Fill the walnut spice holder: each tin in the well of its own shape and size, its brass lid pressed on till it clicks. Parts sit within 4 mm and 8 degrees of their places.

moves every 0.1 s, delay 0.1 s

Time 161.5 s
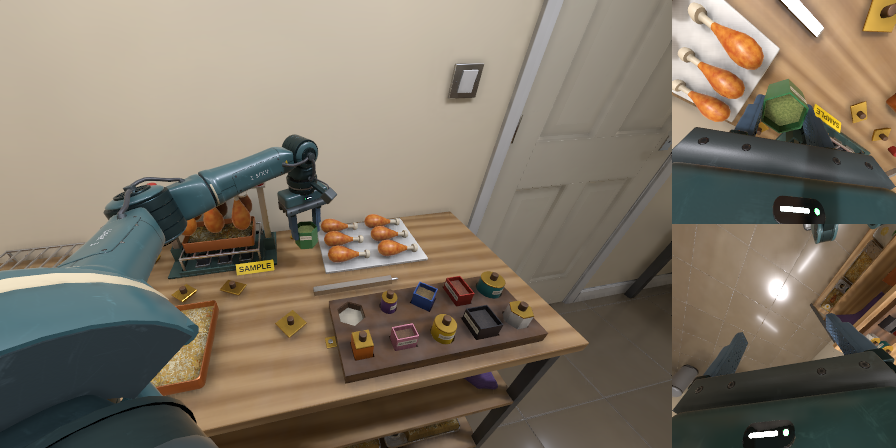C535 R626552232500600500417500555110e621531165 L482604384499600501417500444051e428556333 E534534

L528500454499512500500
L528501454499512500500
L529501453499513500500
L529500454500513500500
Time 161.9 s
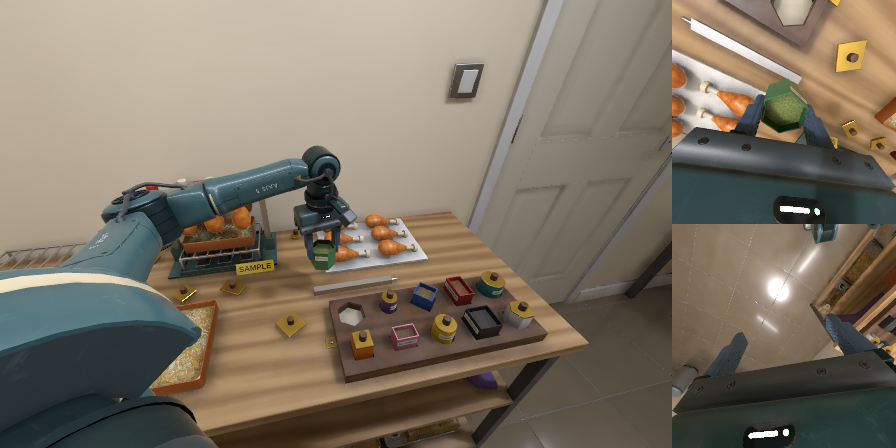C535 R626552232500600500417500555110e621531165 L494604365499600501409500460051e427558332 E534534

L528500455500512500500
L526504458499511500500
L523508463499510500500
L516513475500507500500
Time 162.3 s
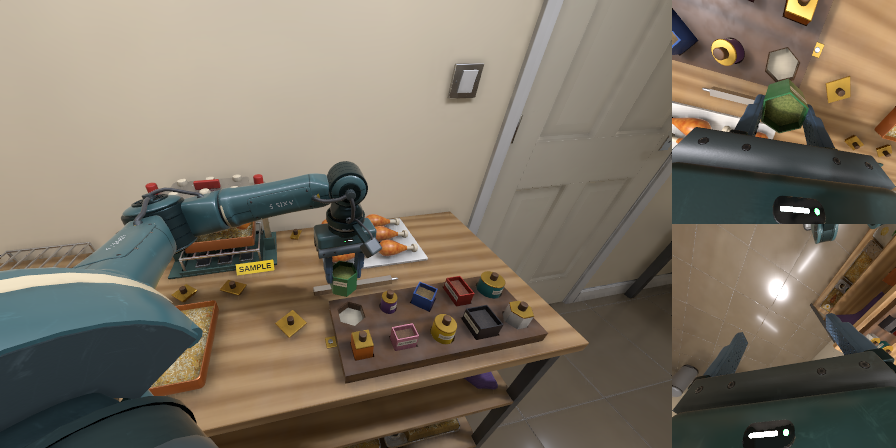C535 R626552232500600500417500555110e621531165 L506605346499600501403500476051e432560333 E534534

L509515486
L504510495499501499500
L501504499
hold
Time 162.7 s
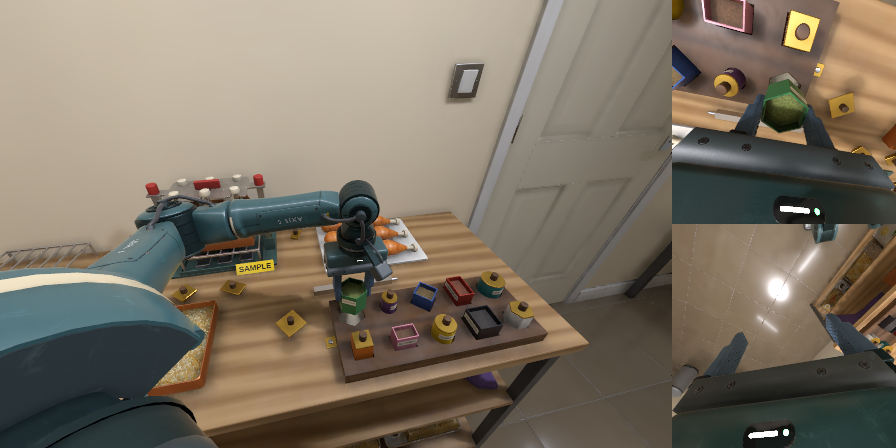C535 R626552232500600500417500555110e621531165 L510610341500600500402500481051e435563333 E534534

hold
hold
L500510500
L500520500
L499526500
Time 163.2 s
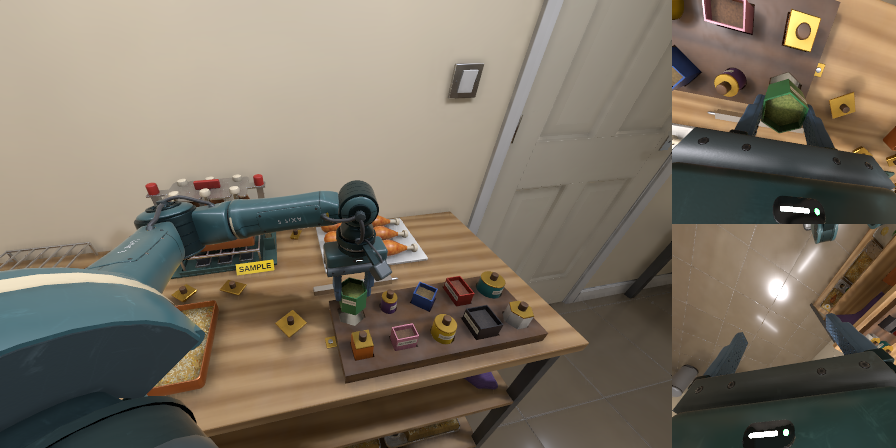C535 R626552232500600500417500555110e621531165 L509612341500600500402500481051e435565333 E534534

L500524500
L500519500
L500514500
L500507500
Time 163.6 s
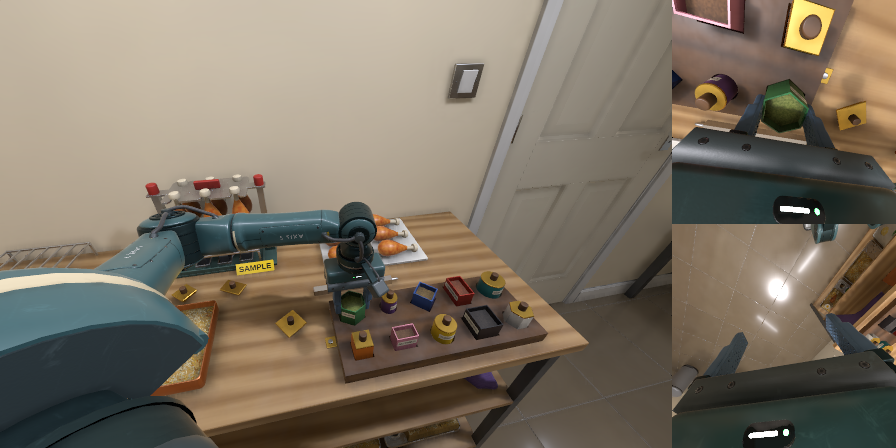C535 R626552232500600500417500555110e621531165 L509621341500600500402500481051e435568332 E534534

L500502500
hold
hold
L500502500500500500512
hold
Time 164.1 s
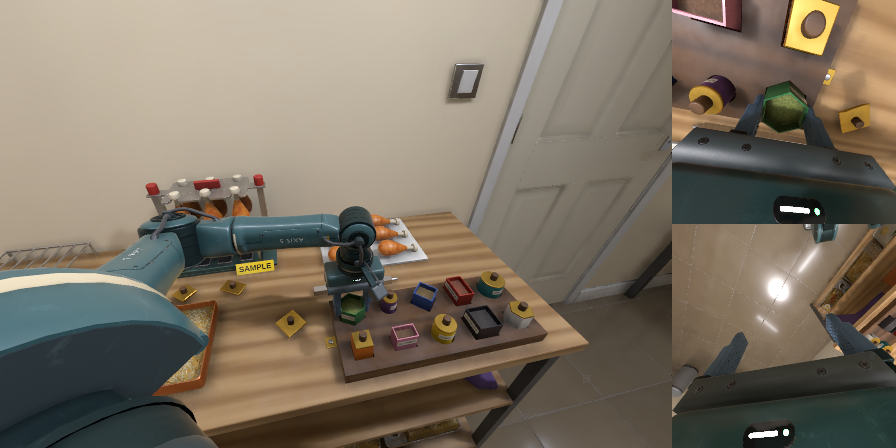C535 R626552232500600500417500555110e621531165 L509622341500600500402500481052e435568332 E534534

hold
hold
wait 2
L500494500
L500483500
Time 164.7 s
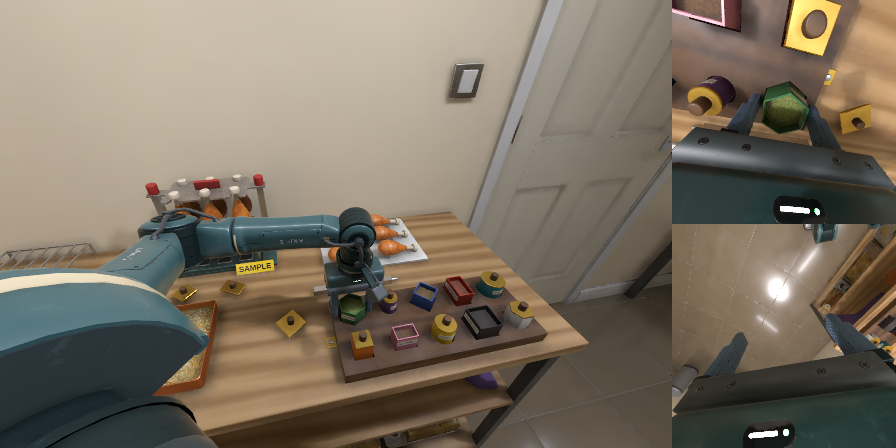C535 R626552232500600500417500555110e621531165 L509623341500600500402500481063e435568332 E534534

L496472501500500500468
L488463503
L476465505500499500500
L463476507
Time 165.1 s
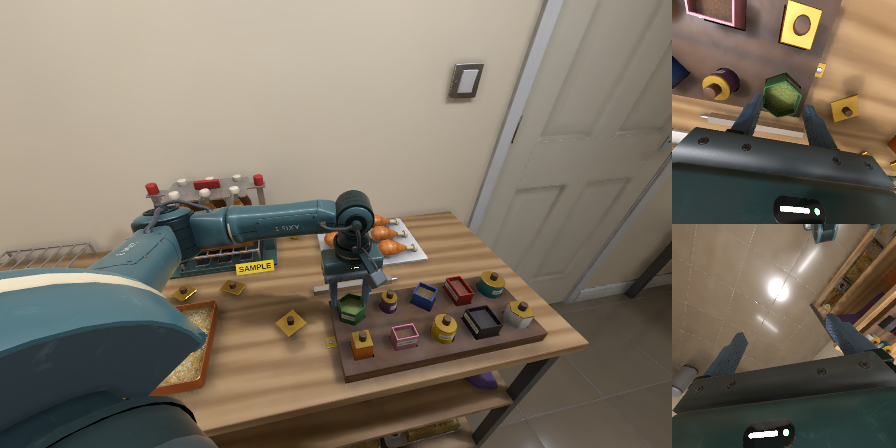C535 R626552232500600500417500555110e621531165 L507612341500600500402500481052e433564332 E534534

L453488509
L448498510499499500500
L446503510500498501500
L445504510500498501500
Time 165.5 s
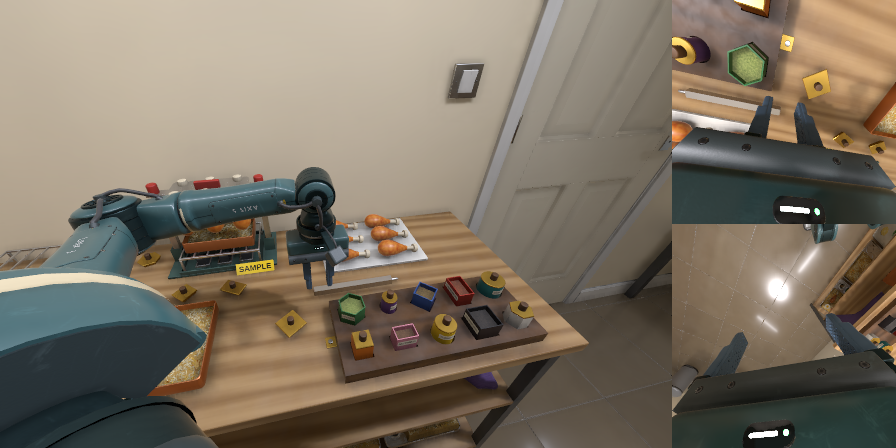C535 R626552232500600500417500555110e621531165 L489606345500600500402500479031e416557326 E534534

L445504511
L446504511500499500500
L446504511500499500500
L446504510500499500500
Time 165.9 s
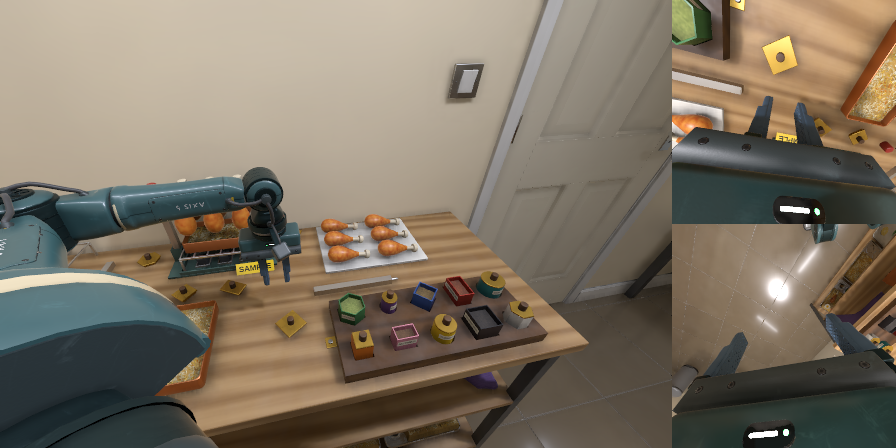C535 R626552232500600500417500555110e621531165 L463608350500600500403500477031e397546311 E534534

L446504511500498500500
L446504511
L446504510500499500500
L445504510500499500500
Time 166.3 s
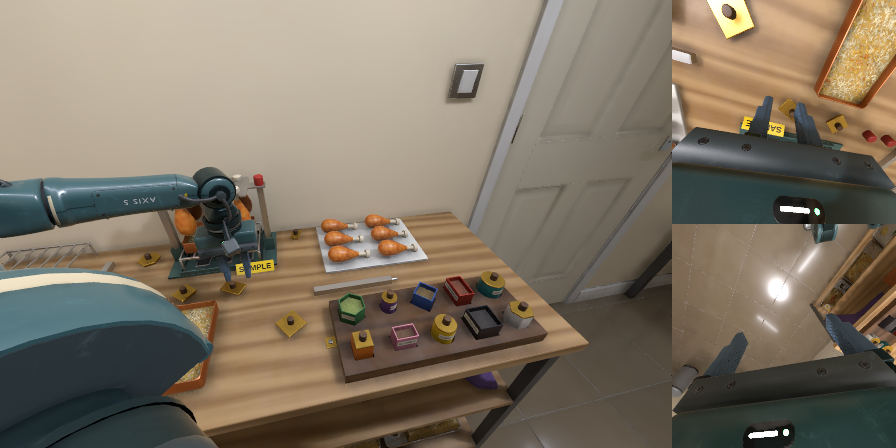C535 R626552232500600500417500555110e621531165 L443609354500600500403500476031e391538302 E534534

L446505511500499500500e492489483
L446506511500499500500e494493486
L450511510e496497491
L457519508500499501500
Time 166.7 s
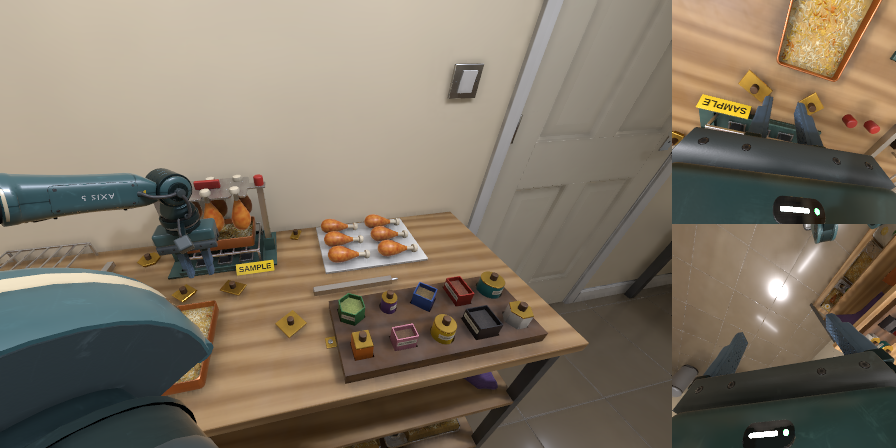C535 R626552232500600500417500555110e621531165 L418612358500600500403500474031e387532294 E534534

L469524506
L484525503
L495519501
L500509501
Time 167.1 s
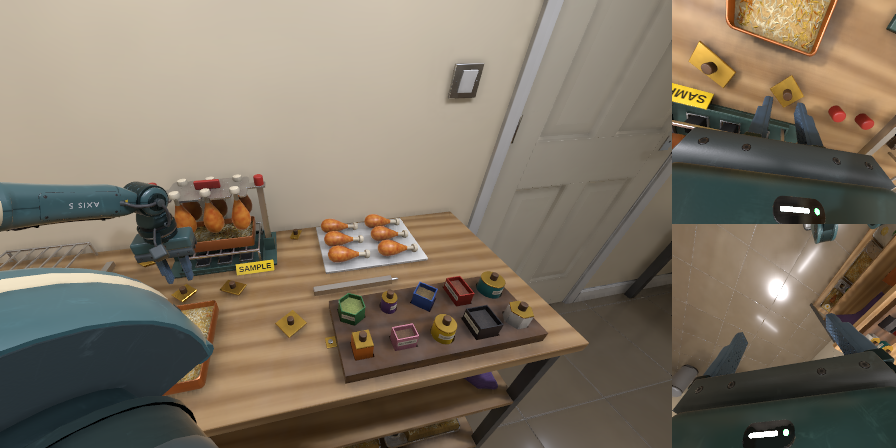C535 R626552232500600500417500555110e621531165 L407621360499600500404499473031e388534296 E534534

L500502500
L500500500
hold
L500503499500499499500
L499508496
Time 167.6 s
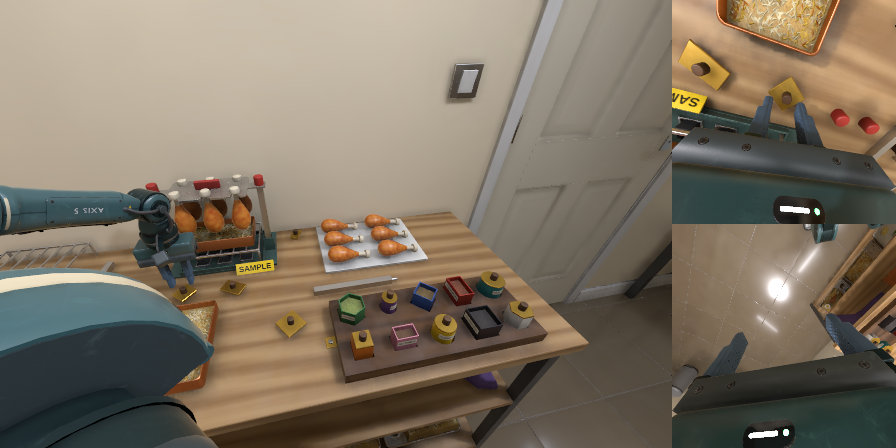C535 R626552232500600500417500555110e621531165 L407623360499600500404499473031e388534296 E534534

L498512495
L499513497
L500511499
L500506500
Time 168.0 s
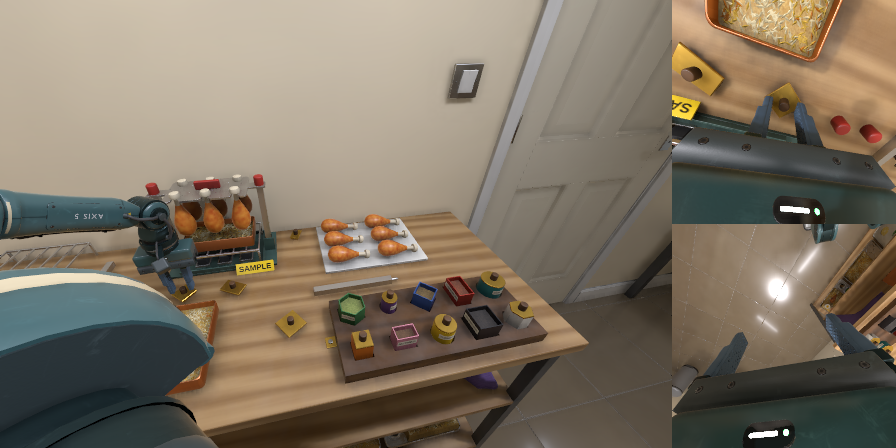C535 R626552232500600500417500555110e621531165 L406627359500600500404500473031e388534297 E534534

hold
hold
L500500500501500500469
hold
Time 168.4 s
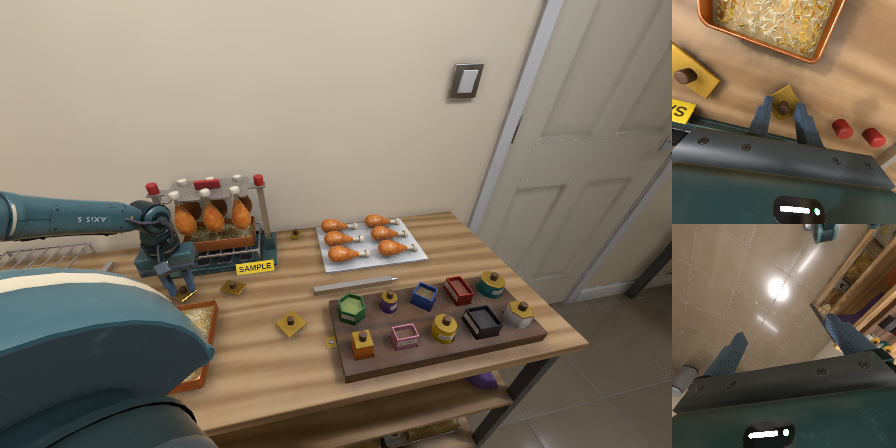C535 R626552232500600500417500555110e621531165 L406628359500600500404500473031e388535297 E534534

L500500500500500500500
hold
hold
hold
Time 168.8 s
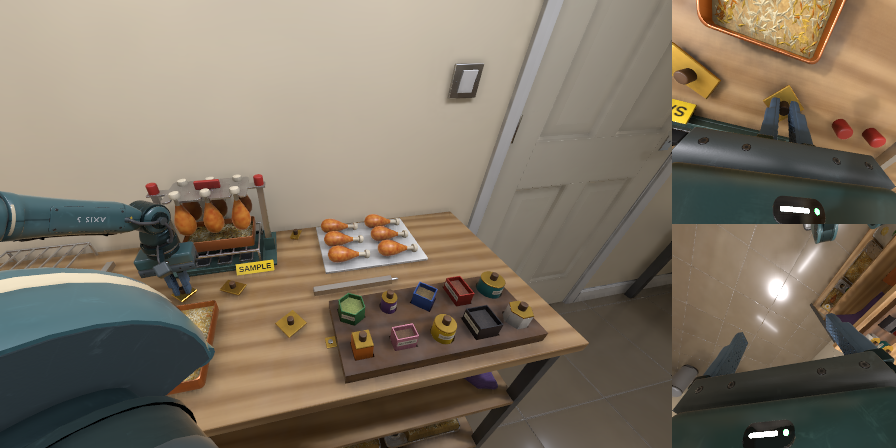C535 R626552232500600500417500555110e621531165 L406628359500600500404500473014e388535297 E534534

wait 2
L500489500
L501476500
L503461500
L508453499
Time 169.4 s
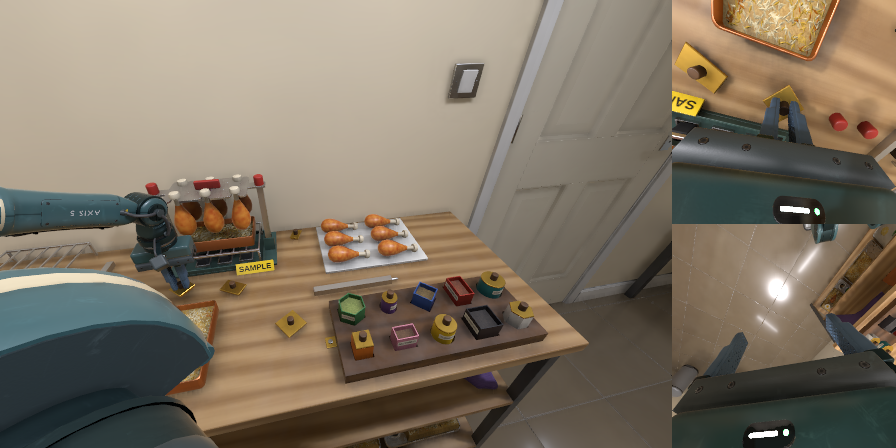C535 R626552232500600500417500555110e621531165 L406622359500600500404500473014e387533295 E534534

L519456498
L533467497
L546481497499501500500
L554492497
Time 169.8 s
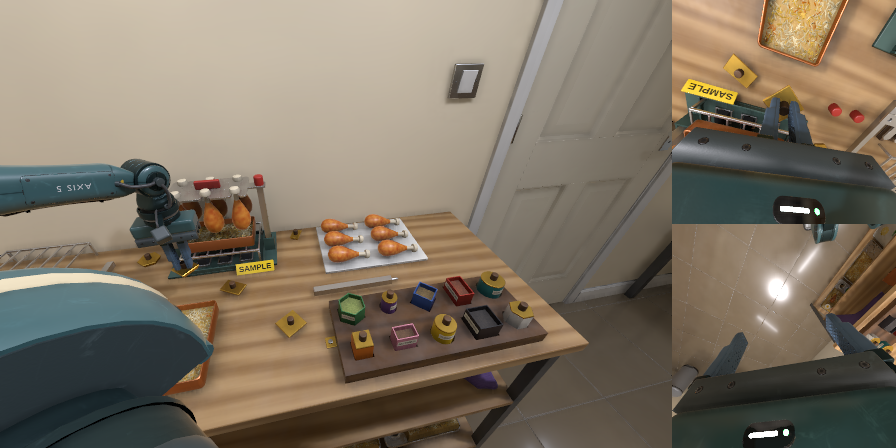C535 R626552232500600500417500555110e621531165 L417605358500600501404500473014e386530292 E534534

L556499496500501500500
L556500496
L557500496500501500500
L558500496
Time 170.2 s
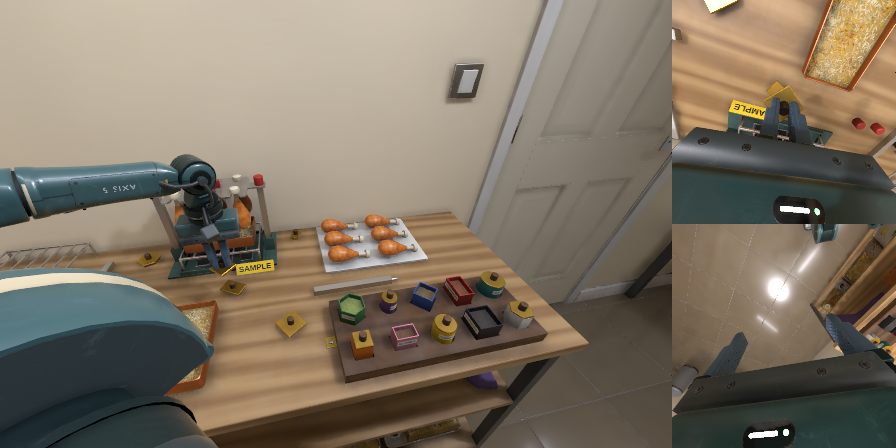C535 R626552232500600500417500555110e621531165 L443604357500600500403500474014e391538303 E534534

L557501496500501500500
L557501496
L557500496500501499500e532525532
L556500496e536521531
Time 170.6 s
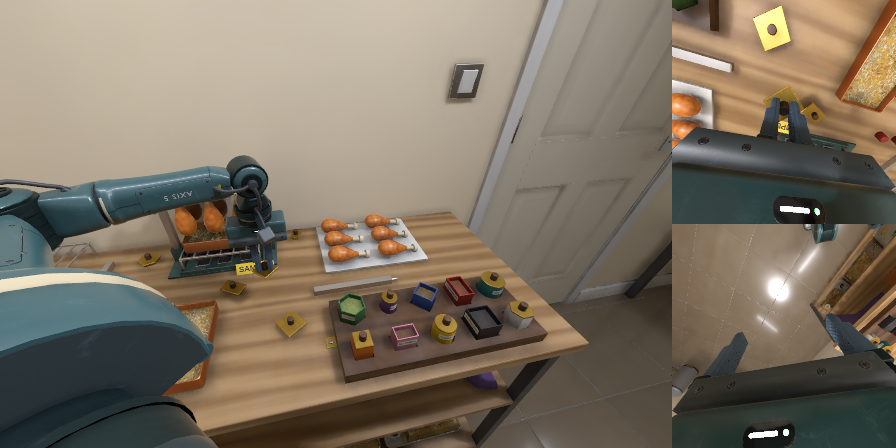C535 R626552232500600500417500555110e621531165 L464605355500600500403500475014e399548313 E534534

L556500497500501500500
L556501496500501500500
L557500496
L557500496500501500500
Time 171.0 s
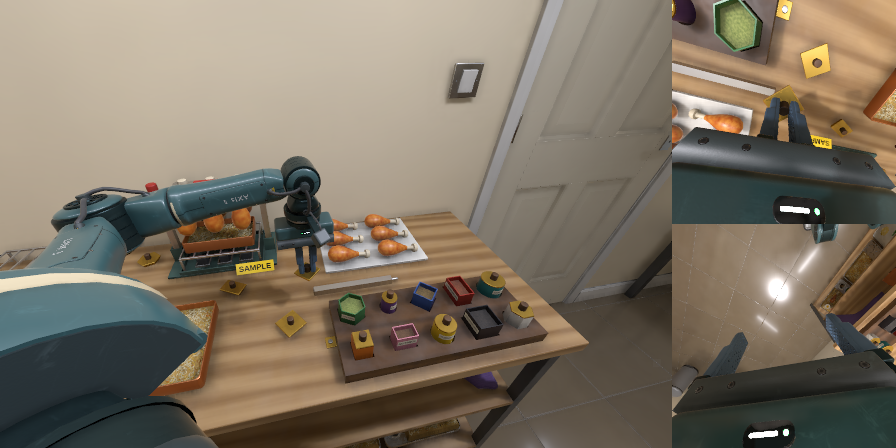C535 R626552232500600500417500555110e621531165 L491604354500600500403500476014e420559328 E534534

L557500496
L557500496500501500500
L557500496501501499500
L557500496
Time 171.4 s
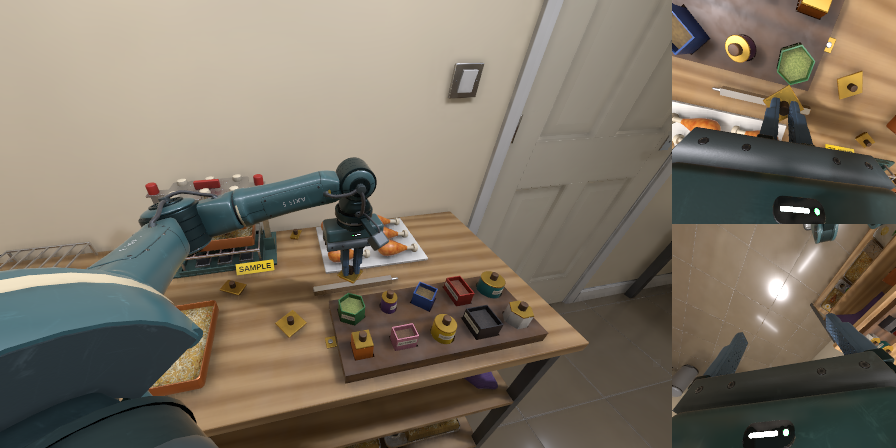C535 R626552232500600500417500555110e621531165 L515604352500600500403500477014e443563335 E534534

L557500496500501499500
L556500496500501500500
L555500496
L552500496
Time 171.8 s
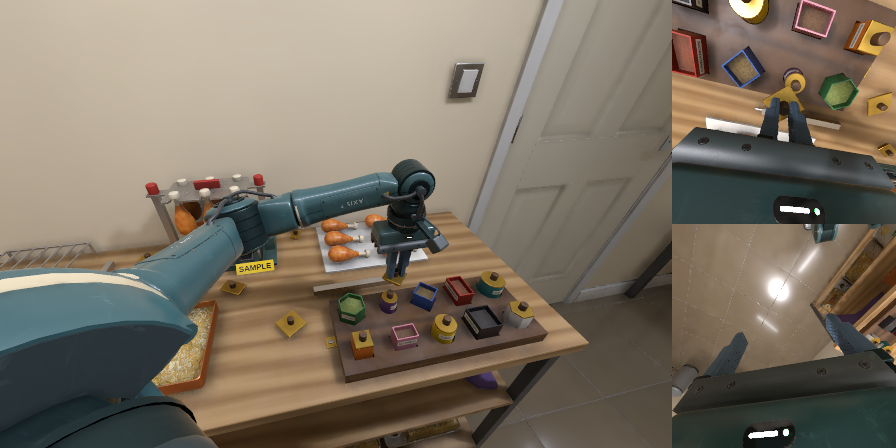C535 R626552232500600500417500555110e621531165 L536604350500600500402500478014e460563336 E534534

L541501497501501499500
L529503498
L514502500
L504501500
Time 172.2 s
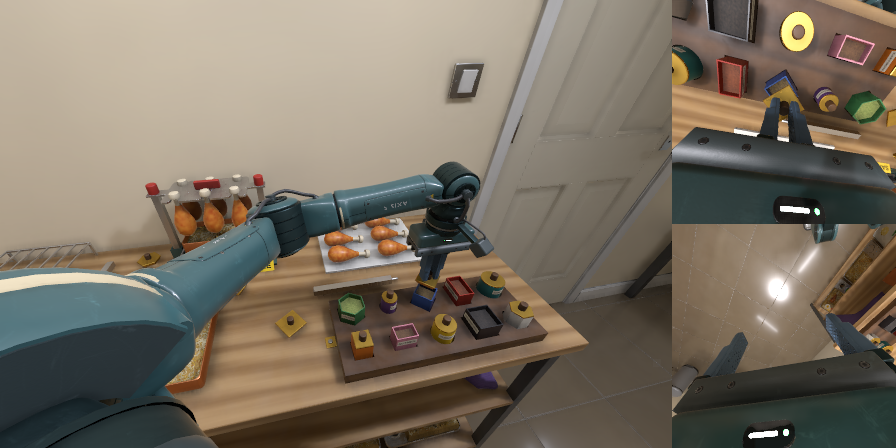C535 R625552232500600500417500555110e621531165 L552605349500600501402500479014e479561334 E534534

L500500500
hold
L500502500
L499509501
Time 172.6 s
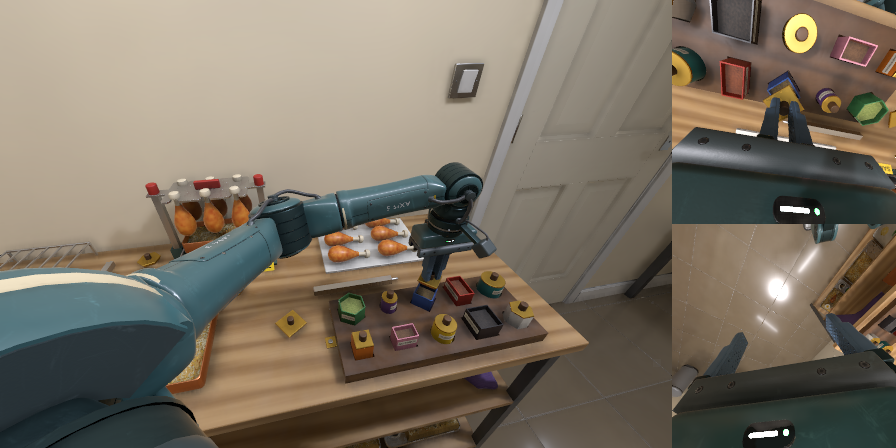C535 R626552232500600500417500555110e621531165 L552605349500600501402501479014e479561334 E534534

L499517501
L499521501
L500519501
L500517500
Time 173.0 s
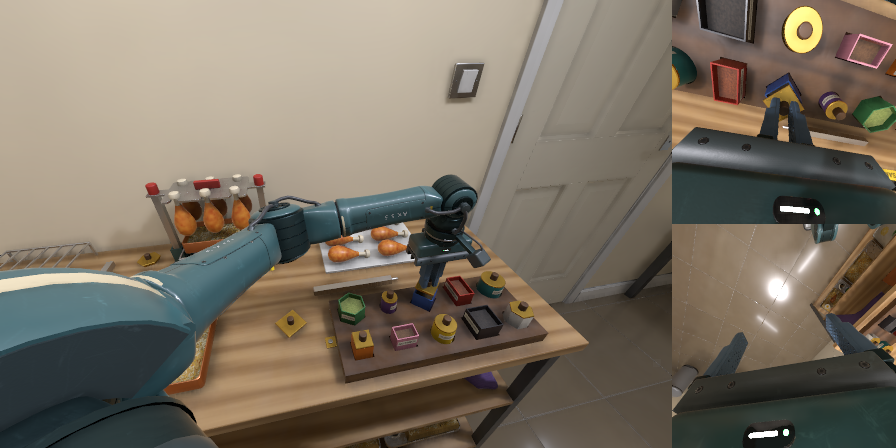C535 R626552232500600500417500555110e621531165 L551613350500600501402500479014e478565333 E534534

L500516500
L500515500
L500519500
L500520500
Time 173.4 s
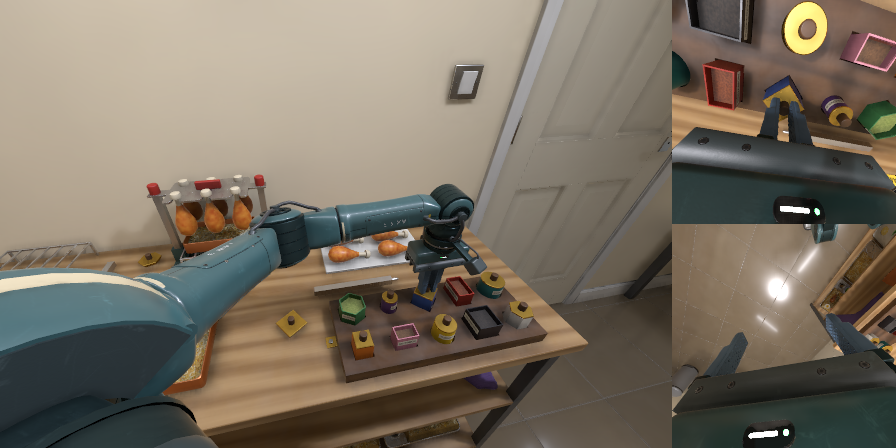C535 R626552232500600500417500555110e621531165 L552616350501600501402501479014e479566333 E534534

L500518500499500500500
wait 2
L500511500
L500504500
L500500500
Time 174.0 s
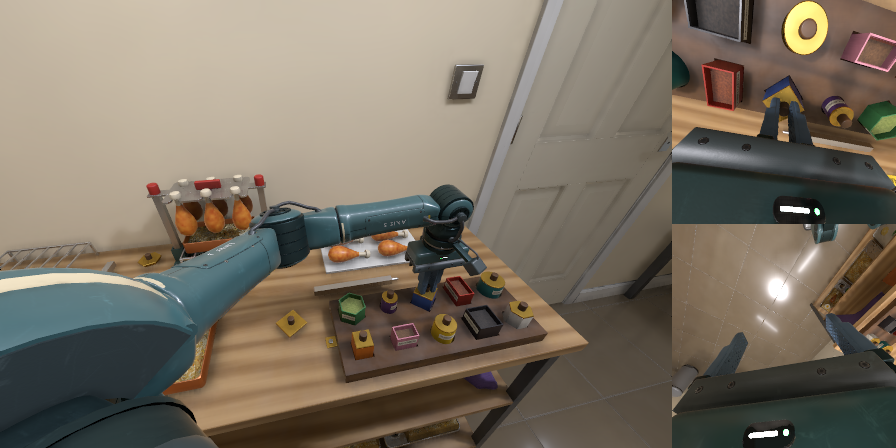C535 R626552232500600500417500555110e621531165 L552615350501600501402501479014e478566333 E534534

L500496500
L500495500
hold
hold
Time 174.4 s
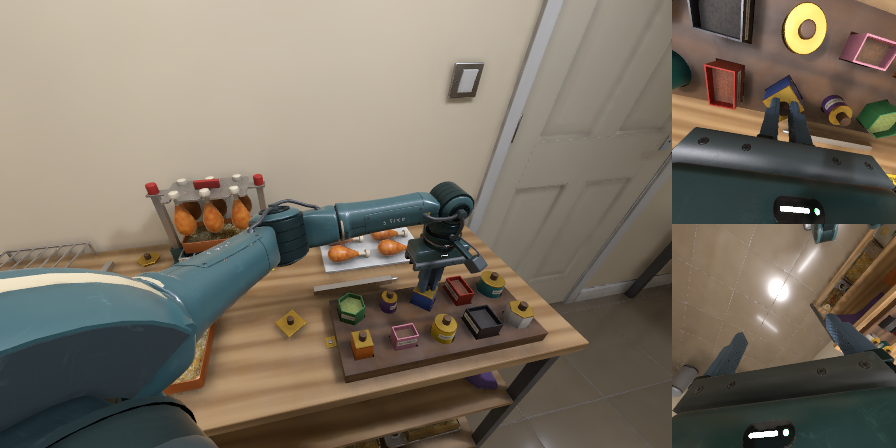C535 R626552232500600500417500555110e621531165 L551614350501600500402501479014e478565333 E534534

hold
L500504500
L500507500500500500515
L500505500
L500501500
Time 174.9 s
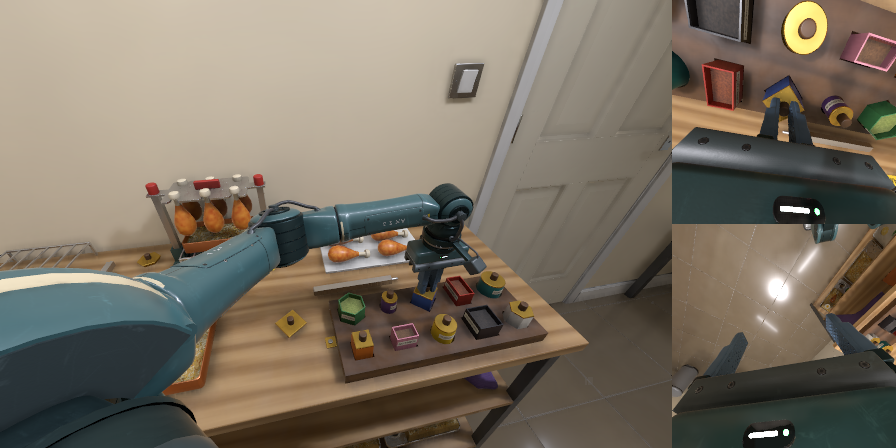C535 R626552232500600500417500555110e621531165 L552615350501600501402501479020e478566333 E534534

hold
L499499500
L499490500
L497480500500499500500
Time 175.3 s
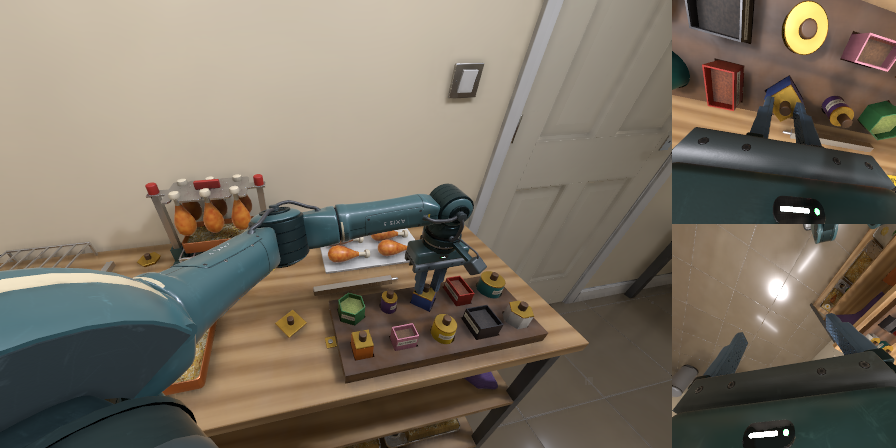C535 R626552232500600500417500555110e621531165 L551615350501600500402501479029e478565333 E534534

L490475498500495500500
L480478497499491500500e482498505
L469486496498487500500
L461496495498483500500
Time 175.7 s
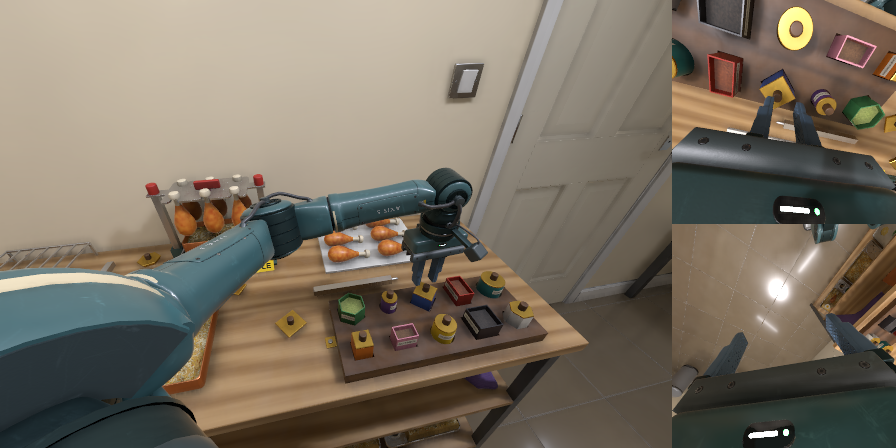C535 R626552232500600500417500555110e621531165 L547607349501600500404501473029e474563335 E534534

L458501494498481500500
L458502494498481499500
L457502494498481499500
L456502494498481499500
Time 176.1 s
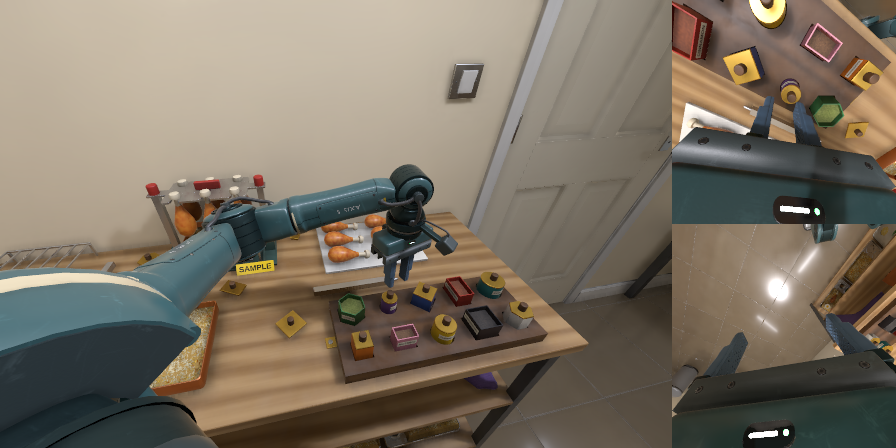C535 R626552232500600500417500555110e621531165 L528606346503600498416501446029e451567335 E534534

L457501494498481499500
L458501494498481499500
L457501494498481499500
L457502494498481499500
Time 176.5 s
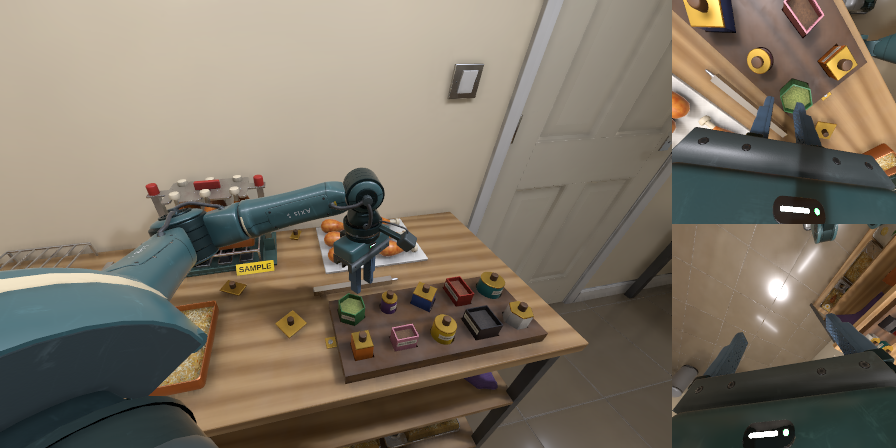C535 R626552232500600500417500555110e621531165 L512606344506600497431501427029e437567333 E534534

L457502494498481499500
L458501494499481499500
L458501495499481499500
L457501495499481498500
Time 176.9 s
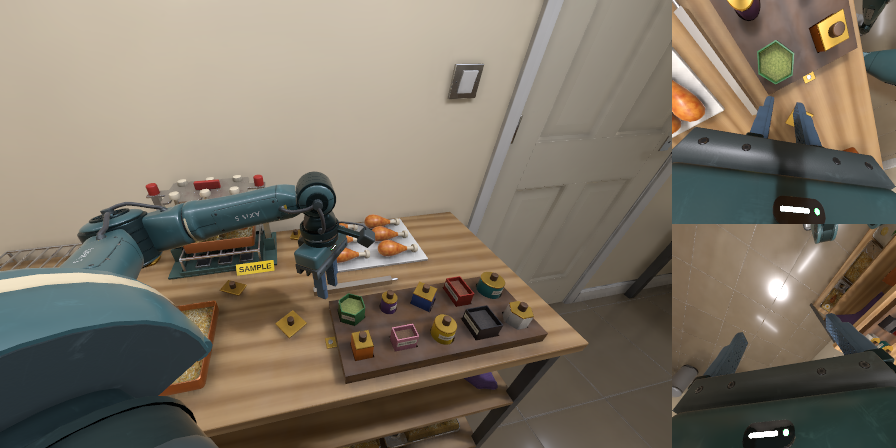C535 R626552232500600500417500555110e621531165 L492607341509600497457501410029e413560323 E534534

L458501495499481498500
L457501494499481498500
L457501495499481498500
L457501495500481498500
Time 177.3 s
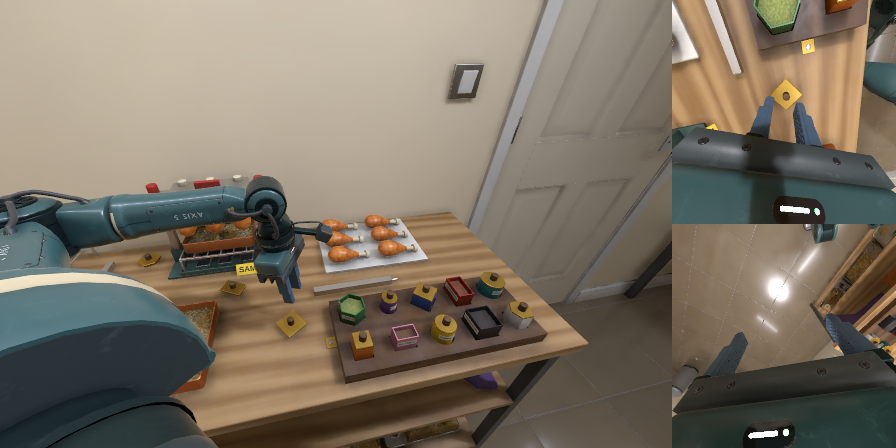C535 R626552232500600500417500555110e621531165 L477607339512599498480501402029e399550314 E534534

L458502495500481498500
L457502495500481498500
L457501496500481498500
L457501495500481498500
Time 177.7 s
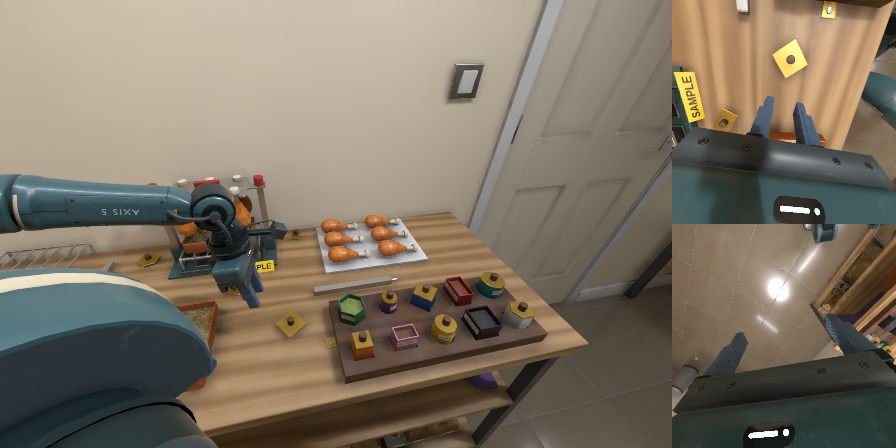C535 R626552232500600500417500555110e621531165 L458608337516599502508501400029e389530298 E534534

L457501495500481498500e494472464
L457501496500481498500e495478465
L457501498501481499500
L458501499501481499500
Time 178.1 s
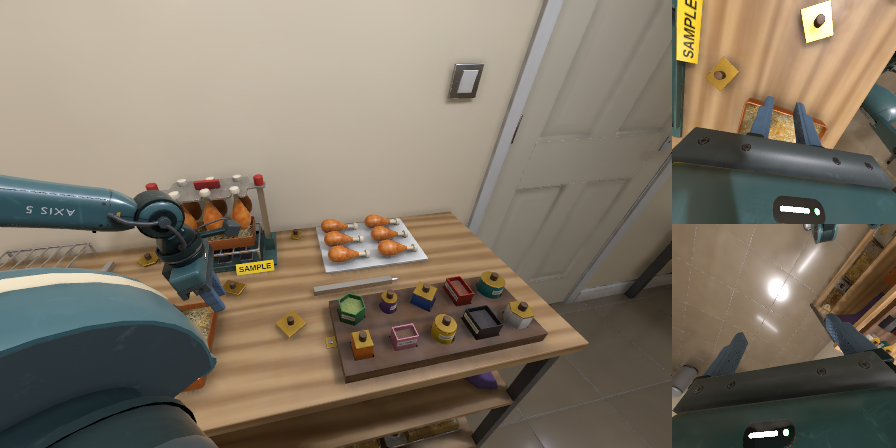C535 R626552232500600500417500555110e621531165 L441608335518598507535500406029e386518283 E534534

L460501502501481498500
L460501506501481498500
L462501510501481499500
L464501513501482499500
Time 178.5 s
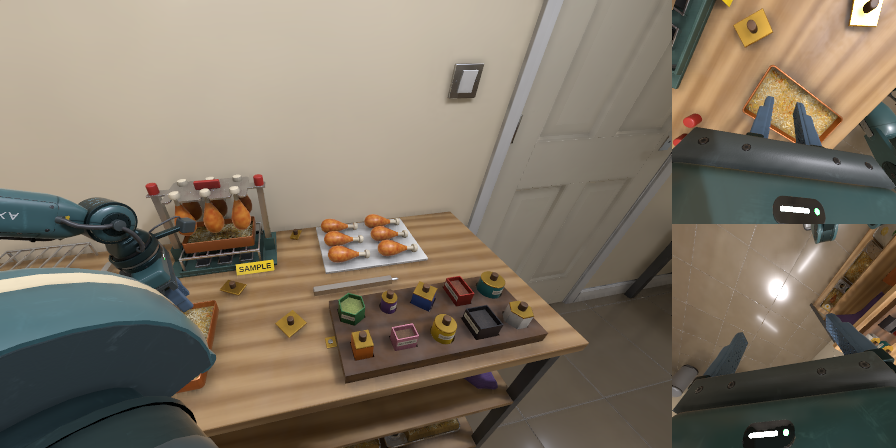C535 R626552232500600500417500555110e621531165 L421609336517597514562500421029e386512272 E534534

L465502517501482499500
L466502521502481499500
L469501525502481499500
L470501528502481499500e498510510
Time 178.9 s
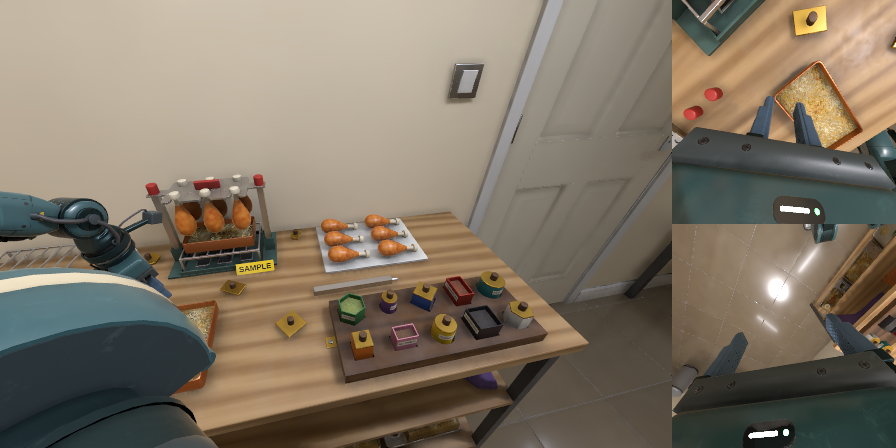C535 R626552232500600500417500555110e621531165 L409609342515597519579500438029e386513272 E534534

L470501531502481499500e498512514
L471501534502481499500e499512518
L472501535502481500500e501511521
L472501535502480500500e502512522
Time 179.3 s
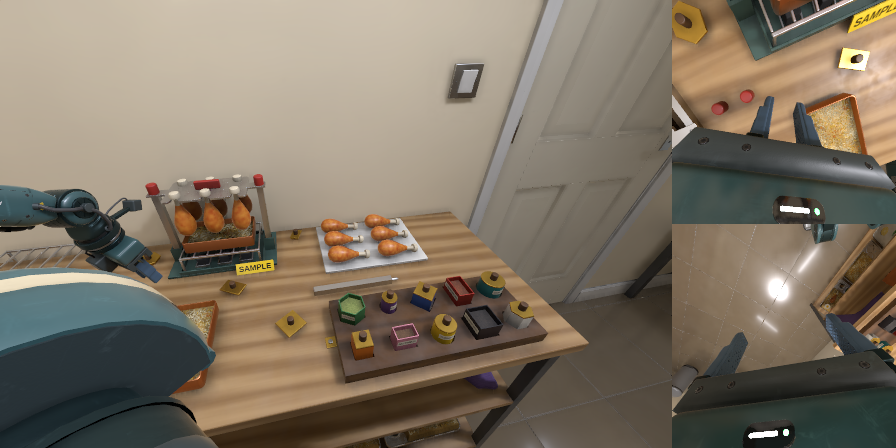C535 R626552232500600500417500555110e621531165 L396610355511596525593500462029e385517277 E534534

L472501535502481500500e502514522
L471501535502481500500
L472502535502481500500
L472501535503481501500
